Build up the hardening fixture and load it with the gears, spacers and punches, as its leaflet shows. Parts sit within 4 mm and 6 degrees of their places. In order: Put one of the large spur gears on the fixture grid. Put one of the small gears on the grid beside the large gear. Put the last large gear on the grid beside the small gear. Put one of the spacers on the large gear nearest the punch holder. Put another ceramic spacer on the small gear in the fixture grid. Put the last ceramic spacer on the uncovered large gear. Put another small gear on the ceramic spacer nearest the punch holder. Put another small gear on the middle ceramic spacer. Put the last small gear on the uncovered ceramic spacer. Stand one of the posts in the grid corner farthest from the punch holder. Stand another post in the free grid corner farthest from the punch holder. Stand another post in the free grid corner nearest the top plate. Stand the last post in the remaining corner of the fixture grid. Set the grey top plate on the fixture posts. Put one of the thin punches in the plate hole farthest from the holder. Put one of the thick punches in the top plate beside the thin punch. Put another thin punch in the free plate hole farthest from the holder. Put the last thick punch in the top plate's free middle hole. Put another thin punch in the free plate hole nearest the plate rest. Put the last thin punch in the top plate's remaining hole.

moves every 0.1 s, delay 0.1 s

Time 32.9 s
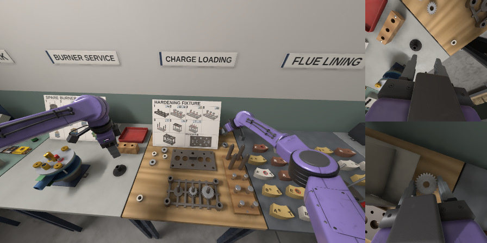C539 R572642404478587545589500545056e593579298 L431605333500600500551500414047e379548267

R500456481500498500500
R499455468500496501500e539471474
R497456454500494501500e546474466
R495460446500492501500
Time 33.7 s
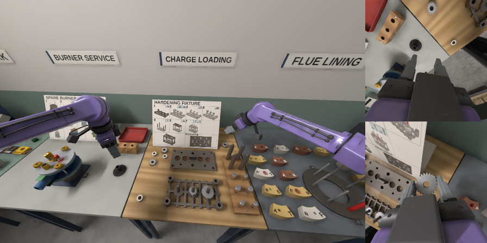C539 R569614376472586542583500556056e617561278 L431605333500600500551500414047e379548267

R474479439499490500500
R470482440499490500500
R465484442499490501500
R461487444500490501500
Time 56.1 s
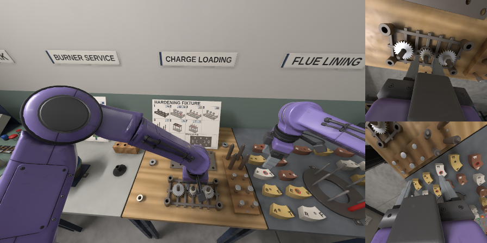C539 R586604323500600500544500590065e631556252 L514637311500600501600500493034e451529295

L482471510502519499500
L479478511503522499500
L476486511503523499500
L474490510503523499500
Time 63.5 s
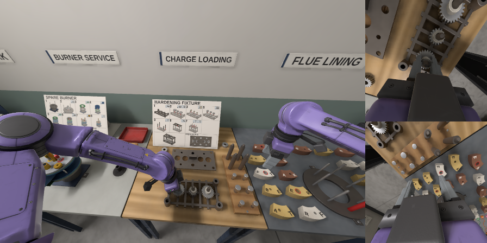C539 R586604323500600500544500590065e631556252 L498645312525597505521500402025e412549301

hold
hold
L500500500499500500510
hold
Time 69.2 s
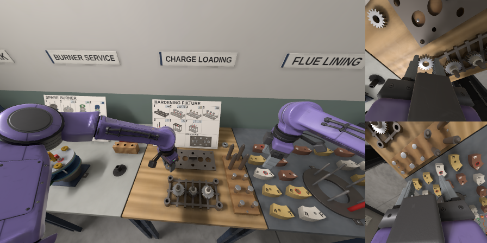C539 R586604323500600500544500590065e631556252 L488639334500600501569501428038e421543302

L556484467499497500500e542487500
L556485468499497500500e544488499
L556487468e545491497
L556489468500498499500e545493495
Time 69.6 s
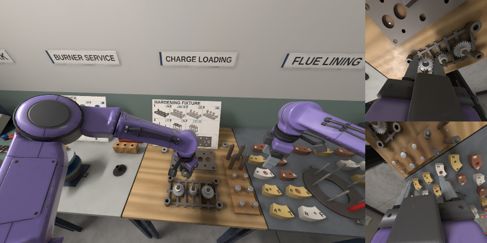C539 R586604323500600500544500590065e631556252 L508634323500600500572500431038e436538302

L554492469500498499500e545496494
L550495472500498499500e542499494
L537500479e533502496
L524504486e522504497
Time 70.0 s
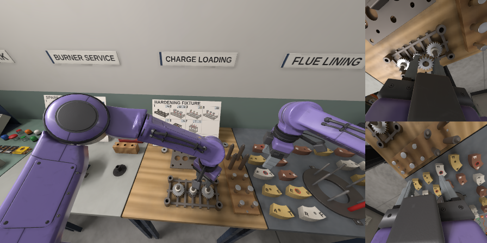C539 R586604323500600500544500590065e631556252 L527631312500600500574500432038e452536300

L511505494e511504499
L504504498e505503500
Le501501501
hold
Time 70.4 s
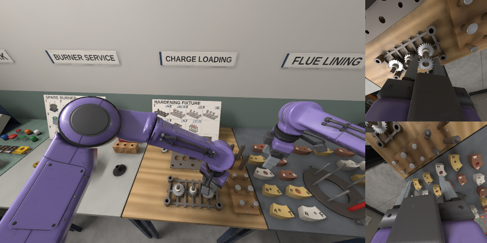C539 R586604323500600500544500590065e631556252 L532633309500600500574500432038e458537299

hold
hold
L499507500
L499514500
L499518499
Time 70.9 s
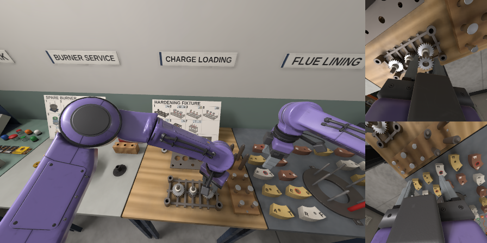C539 R586604323500600500544500590065e631556252 L531634310501600500574500432038e458538299

L500517500
L500516500
L500515500
L499512500
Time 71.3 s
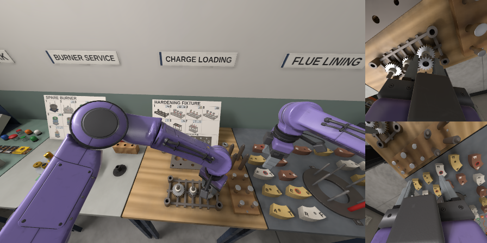C539 R586604323500600500544500590065e631556252 L531640309500600500574500432038e460540300

L500508500
L500503500
hold
hold
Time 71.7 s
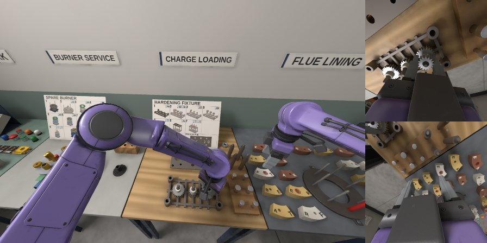C539 R586604323500600500544500590065e631556252 L531643309500600500574500432038e462542301

L500500500500500500510
L500500500500500500509
hold
hold
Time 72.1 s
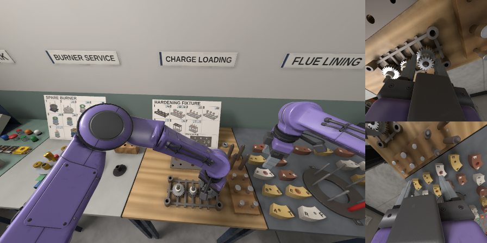C539 R586604323500600500544500590065e631556252 L531644309501600500574500432047e462542301

L499494500e496499501
L499484500e493494499
L498477501e490490497
L495477504e489490497
L487481514500498500500e483493500
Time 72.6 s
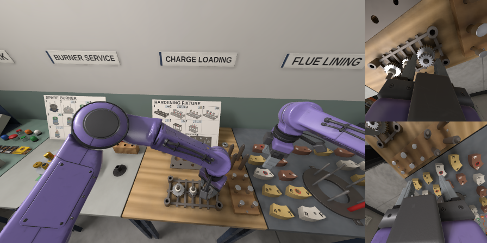C539 R586604323500600500544500590065e631556252 L531639310501600500574500432047e460540300

L476486527500494500500e475495503
L465491539500491500500e469498505
L458495545500489500500e467500505
L454498548500487501500e467503505
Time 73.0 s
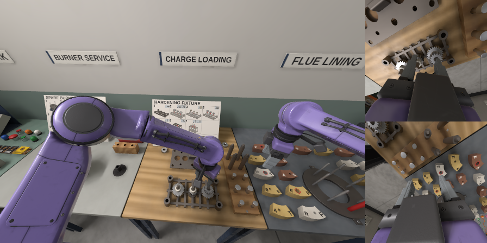C539 R586604323500600500544500590065e631556252 L524633318501600500577500437047e451538301

L454501549500486501500
L455503549500486501505
L455504549500486500500
L455505549500487500500
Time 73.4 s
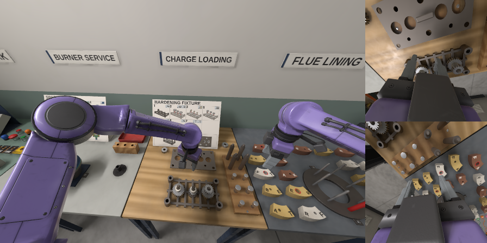C539 R586604323500600500544500590065e631556252 L508633335500600500587500450051e441539303

L454507548500487500500e479514506
L455509548500487501500e482518507
L455510548501486501500
L457513547501487501500
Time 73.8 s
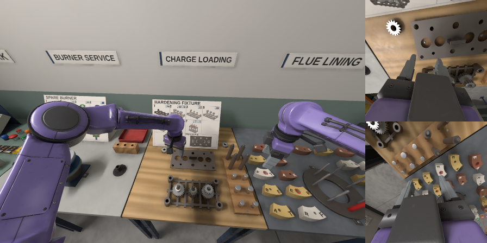C539 R586604323500600500544500590065e631556252 L492636353500600500594500465052e433544305

L459514544501488500500
L466515536500491500500
L477514525
L488511513
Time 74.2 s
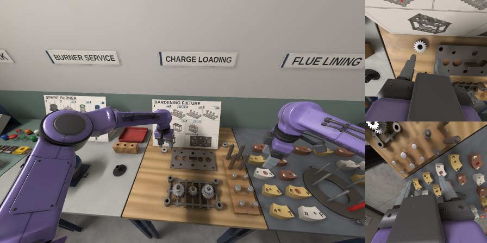C539 R586604323500600500544500590065e631556252 L477640368500600500598500480052e430552307

L495507506
L499504502
hold
hold
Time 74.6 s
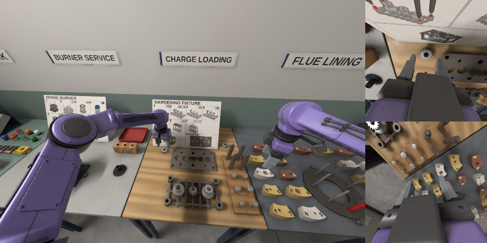C539 R586604323500600500544500590065e631556252 L474644372500600500598500481052e430555309

hold
L500511500
L501521500e502512503
L501528499e502516504
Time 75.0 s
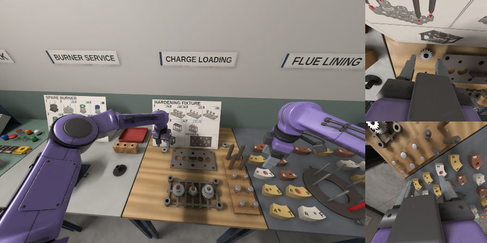C539 R586604323500600500544500590065e631556252 L474646372500600500598500481052e431555309

L501526500501499500500e502515504
L500519500
L500511500
L500504499500500500500
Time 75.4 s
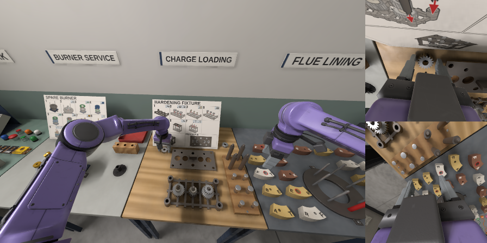C539 R586604323500600500544500590065e631556252 L474654372500600500598500482052e432561310

L500501500
hold
L500500500500500500460
L500500500500500500460
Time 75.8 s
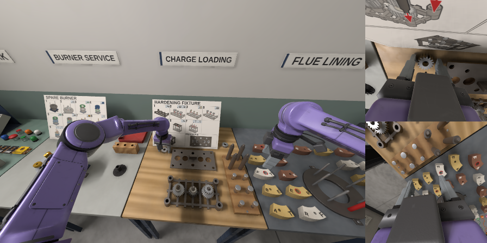C539 R586604323500600500544500590065e631556252 L474655372500600500598500482049e432561310

L500499500500500500462
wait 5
L500499499
hold
hold
hold
L502491496
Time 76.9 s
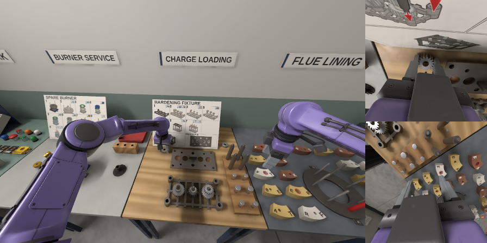C539 R586604323500600500544500590065e631556252 L474655372500600500598500482038e432561310

L506483490
L515475477
L524471463
L531471453e499465488
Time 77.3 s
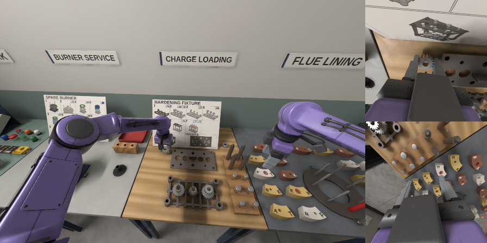C539 R586604323500600500544500590065e631556252 L477649367500600501598500482038e431556309

L534473448
L535476446
L535478445
L536480445e513473486
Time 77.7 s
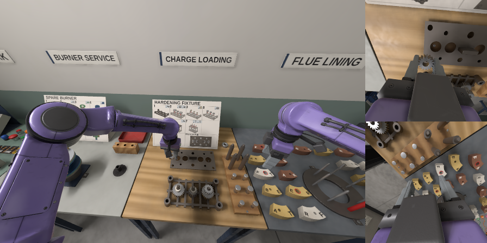C539 R586604323500600500544500590065e631556252 L488641351500600501598501482038e432544304

L536482444
L537483444
L537485444
L536489445499501499500e523482487
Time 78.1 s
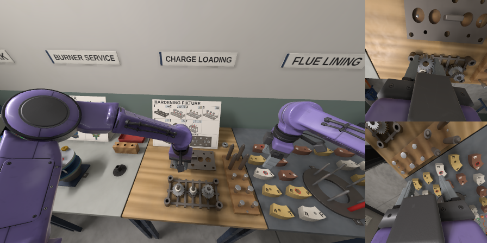C539 R586604323500600500544500590065e631556252 L502633329500600501598501482038e438533299

L533494449e523487489
L525499461e519493493
L517504474e516497496
L508505487e509500499
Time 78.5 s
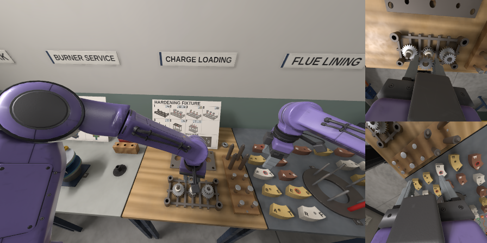C539 R586604323500600500544500590065e631556252 L513631313500600500598500481038e446528295

L503504495500500500500e505501500
hold
L500501500
hold
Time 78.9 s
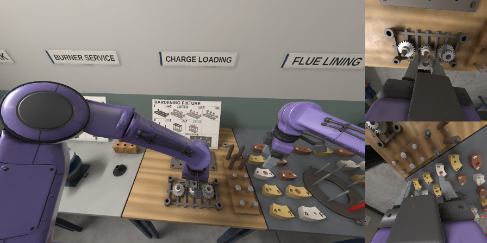C539 R586604323500600500544500590065e631556252 L514633311500600500598500481038e448528294

hold
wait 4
L499508500
L499515500
L499519500
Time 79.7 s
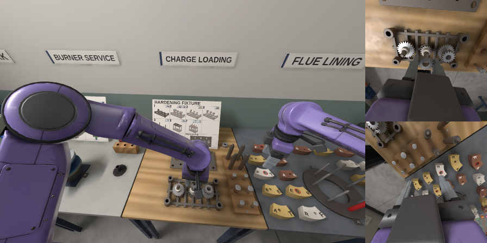C539 R586604323500600500544500590065e631556252 L514634311500600500598500481038e449528294

L500517499
L500516499
L500515499
L500512500
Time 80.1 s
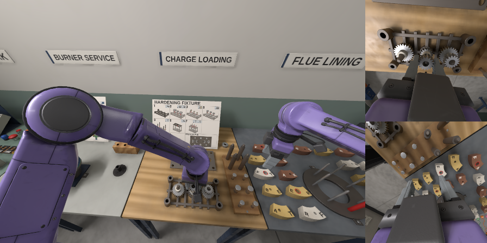C539 R586604323500600500544500590065e631556252 L514641310500600500598500481038e452531296

L500508500
hold
hold
hold
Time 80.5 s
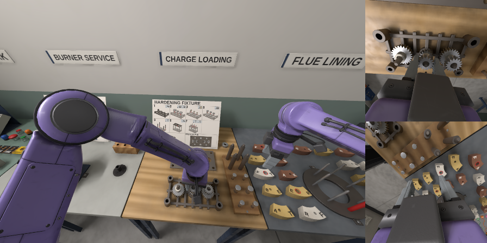C539 R586604323500600500544500590065e631556252 L514644310500600500598500481038e453532297

L499500500500500500510
L500500500500500500509
hold
hold
R499498504 L500493500e494499500
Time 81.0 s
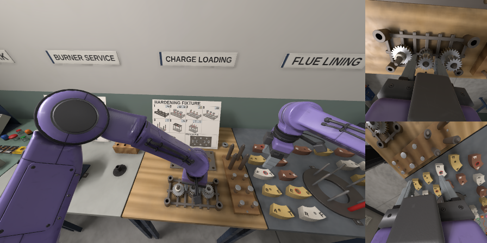C539 R586604323500600500544500590065e631556252 L514644311500600500598500481047e453532297

R497493511 L499483500e490494497
R494493525500500501500 L496470501e483488493
R490497542501501502500 L491459502e476482489
R488506555502503503500 L481453505e466480486
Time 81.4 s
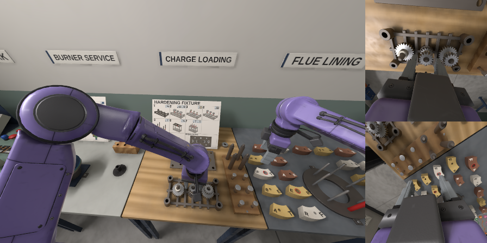C539 R585602328500600500545500590065e629554255 L513636311500600501598500481047e450530296

R486514563502503503500 L468453509e455481484
R486521564502503503500 L456457512e447485482
R486526563503503503500 L447462515e443490481
R486530561503504503486 L442468516e443495480
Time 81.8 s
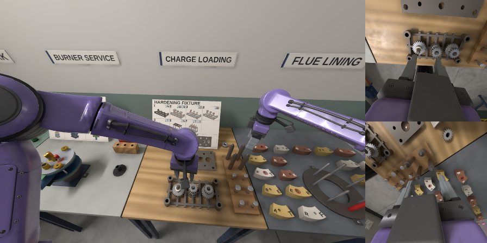C539 R581606347496600501547501588065e619551271 L504622313501600501598500481047e435523290

R486535558504504503500 L439474516e444500479
R487540554504503503500 L438479516e446505478
R488546550504503503500 L436482517e448509477
R489550543503503503500 L435485517e451512476
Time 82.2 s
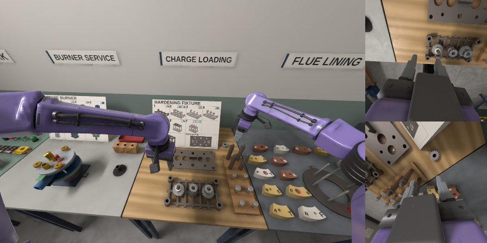C539 R576620370492600504551501586051e607556287 L481611320501600501598499481047e415523283

R491554535503503503500 L435487517e454515476
R493549524503503502500 L435490517e458518476
R496539514 L434492517e462521477
R498524507 L435494517e466522479
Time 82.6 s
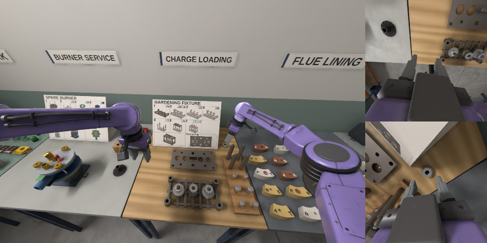C539 R572638382489599506554501584051e596568296 L458606326501600500598499481047e398528274

R500513502 L437496516e470522481
R500506501 L445498514e477519485
R500503500 L459500511e485515490
L473501507
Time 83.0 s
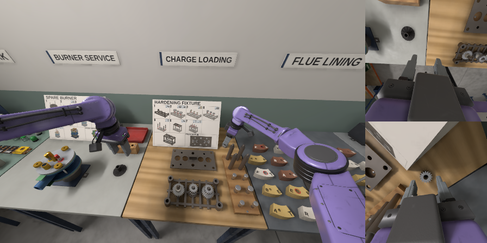C539 R572643383489599507554500584051e594572298 L437604332501600500598499481047e386536266

L486500504
L493500502
hold
hold
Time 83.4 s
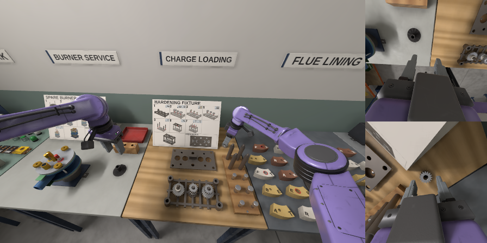C539 R572643383489599508555500584051e594572298 L431604333500600500598500481047e384539265

L500500500
hold
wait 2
R499511500500500501500
R498522500
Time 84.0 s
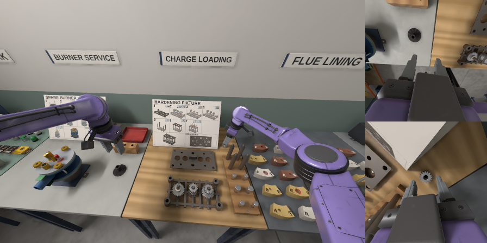C539 R572643383489599508555500584051e594572298 L431604333500600500598500481047e384538265

R498528500
R498526500
R499519500
R500511500
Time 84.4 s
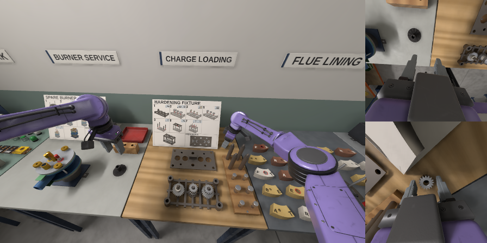C539 R571652383488599507555500584051e592576298 L431604333500600500598500481047e384538265

R500504500
hold
hold
R500500500500500500460
R500500500500500500460
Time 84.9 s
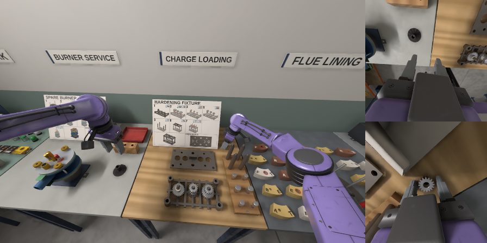C539 R571654383488599508555500584051e591578299 L431604333500600500598500481047e384538265

R500500500500500500460
R500500500500500500490
R500500500500500500490
R500500500500500500490
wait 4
R498488498
R495475495
